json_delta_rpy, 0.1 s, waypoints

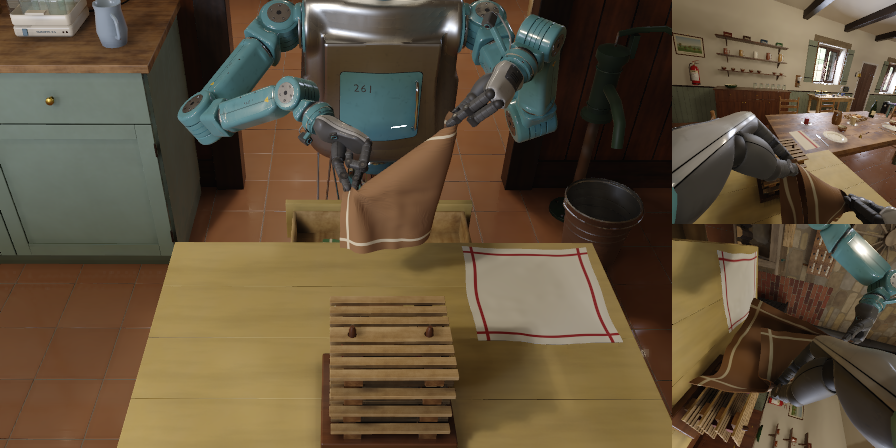R 626 -81 1047, 88 0 -48, 9 98 15, 0, tips 14 39 125, 16 52 126, 6 45 62. L 637 89 1186, 11 -76 -64, -98 1 -17, 0, tips 14 -38 126, 17 -52 126, 7 -45 63. Base. Camera 1661 -116 1779, -78 0 -62, 0 100 0

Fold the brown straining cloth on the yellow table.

{"right": {"position": {"x": -0.2, "y": 17.6, "z": -29.2}, "rotation": {"roll": -0.1, "pitch": 1.9, "yaw": 0.0}, "thumb": {"thumb_x": 3.5, "thumb_y": 22.2, "thumb_z": -8.6}, "index": {"index_x": 4.3, "index_y": -21.0, "index_z": -8.9}, "middle": {"middle_x": 0.0, "middle_y": 0.0, "middle_z": 0.4}}, "left": {"position": {"x": 0.2, "y": 0.1, "z": -0.3}, "rotation": {"roll": 0.4, "pitch": -0.6, "yaw": -0.3}, "thumb": {"thumb_x": 2.3, "thumb_y": -23.4, "thumb_z": -8.8}, "index": {"index_x": 3.4, "index_y": 20.1, "index_z": -8.5}, "middle": {"middle_x": 0.0, "middle_y": 1.2, "middle_z": 1.1}}, "base": {"forward": 0.0, "left": 0.1, "turn_left": 0.0}}
